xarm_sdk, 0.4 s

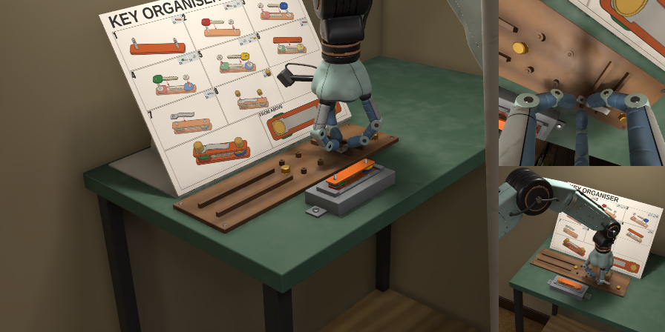R 500 -342 26, 1 -1 -100, 0 -100 1, 20, tips 0 -18 132, 16 9 133, -15 9 133. Base. Camera -171 484 495, 67 -61 -43, -70 -71 -6
arm.set_servo_cartesian([499.7, -342.0, 25.7, 179.7, -0.3, -0.2])
arm.set_gripper_position(118)
arm.move_thumb(0.0, -17.8, 132.3)
arm.move_index(15.6, 8.8, 132.7)
arm.move_middle(-15.4, 8.8, 132.7)
base.move(0.0, 0.0, 0.0)

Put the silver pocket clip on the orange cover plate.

arm.set_servo_cartesian([499.7, -342.1, 14.5, 179.6, -0.4, -0.3])
arm.set_gripper_position(119)
arm.move_thumb(0.0, -17.9, 132.4)
arm.move_index(16.1, 9.0, 132.1)
arm.move_middle(-15.1, 9.3, 132.3)
